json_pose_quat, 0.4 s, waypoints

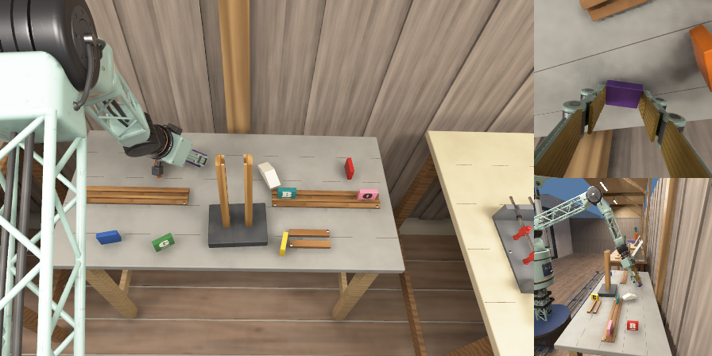R 998 -10 30, 47 -24 -85, 46 89 0, 55. Base. Camera 232 -202 1017, 57 -4 -82, -2 -100 4
{"arm": {"position": [0.998, -0.010, 0.030], "rotation": [0.266, 0.227, 0.934, -0.065], "gripper": 0.055}, "base": [0.000, 0.000, 0.000]}

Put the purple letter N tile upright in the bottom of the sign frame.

{"arm": {"position": [0.998, -0.011, 0.033], "gripper": 0.043}}
